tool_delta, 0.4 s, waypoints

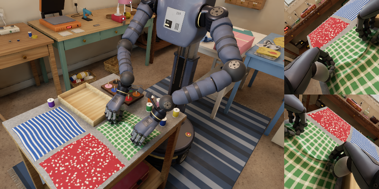R -72 731 759, 8 99 -10, -60 -3 -80, 16, tips 16 38 120, 21 65 124, 4 72 124, -12 72 122, -28 73 109. L 36 731 651, -10 99 8, 80 3 60, 6, tips 17 -44 118, 21 -61 123, 4 -70 124, -12 -73 122, -28 -72 109. Base. Camera 1525, 4 59 81, 100 -7 0

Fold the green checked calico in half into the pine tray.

R500500500501500500504t499494503i500501501m500497500r500493500l500494500 L500500500499500500539t498529506i500485503m500492502r500494499l500494500 B500500500
